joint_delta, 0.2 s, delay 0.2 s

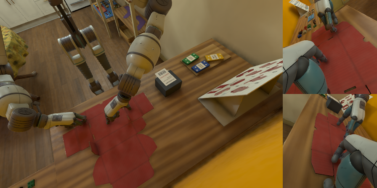R joints 12 37 -15 102 70 -68 -56, 521 -236 2, 4 8 -100, 36 93 9, 30, tips 24 24 134, 24 93 136, 9 54 93. L joints 62 33 -80 87 83 -48 -43, 610 -7 17, 2 1 -100, -5 100 1, 86, tips 22 14 150, 21 -131 152, 9 -54 93. Torso joints 561. Base. Camera 952 35 688, -49 18 -85, 50 86 -11

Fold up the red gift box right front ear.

R506491493501493503505501t500499502i500500500m499500500 L492498501490504511489485t505494502i502497498m500500500 T498 B500500500
